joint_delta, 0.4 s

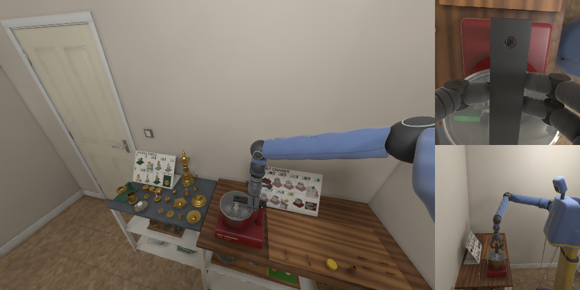R joints 98 14 -115 98 -67 6 -13, 732 32 1060, -2 -1 -100, -100 -9 2, 31, tips 0 -28 158, 15 25 160, -15 25 160. Torso joints 919. Base. Camera 145 28 1761, 81 30 -50, 34 -94 0

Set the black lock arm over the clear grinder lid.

R488498495494507488497485t500508497i500493498m500493498 B500500500
